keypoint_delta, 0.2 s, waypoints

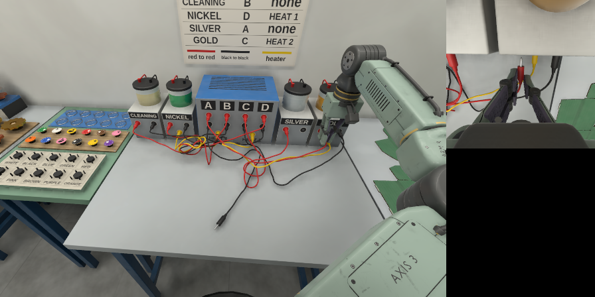R 334 415 523, 0 100 5, 100 0 -6, 11. Base. Camera 1300, 0 66 75, 100 0 0

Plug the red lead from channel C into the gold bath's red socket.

R501501510512500500491500501 B500500500
